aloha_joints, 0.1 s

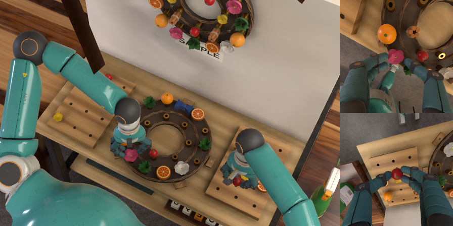R joints 135 96 -92 126 111 -88 -24, 405 -277 941, -1 1 -100, 17 99 1, 17, tips 0 -18 145, 12 17 146, -12 16 146. L joints 147 55 -102 127 -68 67 33, 361 53 898, 0 0 -100, 50 -86 0, 35, tips 0 26 145, 12 -25 146, -12 -26 146. Torso joints 365. Base. Camera -286 -397 2428, 46 23 -86, 47 -88 2
[2.571, 0.958, -1.782, 2.216, -1.182, 1.163, 0.584, 0.28, 0.000, 0.026, 0.145, 0.012, -0.025, 0.146, -0.012, -0.026, 0.146, 2.360, 1.679, -1.613, 2.196, 1.936, -1.528, -0.416, 0.14, 0.000, -0.018, 0.145, 0.012, 0.017, 0.146, -0.012, 0.016, 0.146, 0.365, 0.000, 0.000, 0.000]

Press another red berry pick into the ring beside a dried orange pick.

[2.606, 1.053, -1.756, 2.230, -1.119, 1.229, 0.516, 0.23, 0.000, 0.021, 0.144, 0.012, -0.020, 0.146, -0.012, -0.022, 0.145, 2.408, 1.540, -1.634, 2.114, 1.965, -1.520, -0.360, 0.02, 0.000, -0.011, 0.143, 0.012, 0.012, 0.145, -0.012, 0.011, 0.144, 0.366, 0.000, 0.000, 0.000]
